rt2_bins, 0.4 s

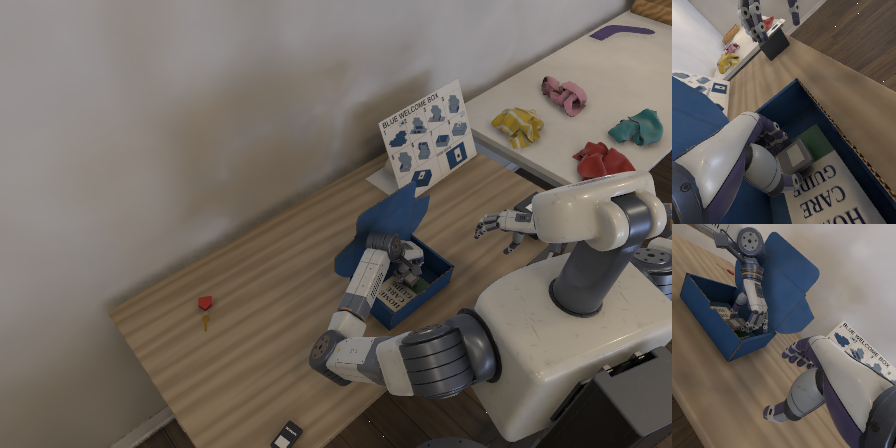R 470 -245 133, 24 24 -94, 66 67 34, 80, tips 15 0 124, 22 94 126, 4 94 126, -13 95 121, -27 92 108. L 518 -12 41, 0 -3 -100, -33 94 -3, 40, tips 17 -11 124, 21 -66 126, 4 -65 126, -12 -64 122, -28 -116 93. Base. Camera -231 522 1169, 65 -26 -72, -37 -93 1

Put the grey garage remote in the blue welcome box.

0 128 128 128 128 128 128 45 128 128 128 128 128 128 128 128 128 128 128 128 128 128 128 106 149 179 128 128 118 28 127 142 128 128 105 127 128 109 128 128 107 128 126 122 122 128 128 128
